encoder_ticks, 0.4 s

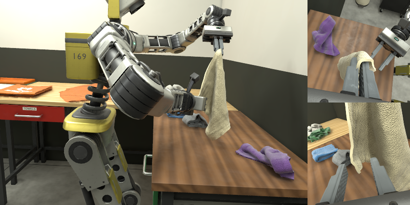R joints 46 66 -83 134 147 9 -92, 360 -51 980, 47 86 -21, 88 -48 0, 38. L joints 90 32 -63 96 109 -80 -23, 440 8 1165, 0 -64 -77, -100 0 0, 4. Torso joints 434. Base. Camera 173 -966 1184, 2 97 -22, 100 -1 5
2573,2801,1101,3568,3723,2150,1006,38,3070,2413,1328,3141,3289,1140,1790,4,434,0,0,2048

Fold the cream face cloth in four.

2684,2721,988,3529,3689,2208,1069,35,3071,2413,1328,3141,3290,1140,1790,6,433,0,0,2048
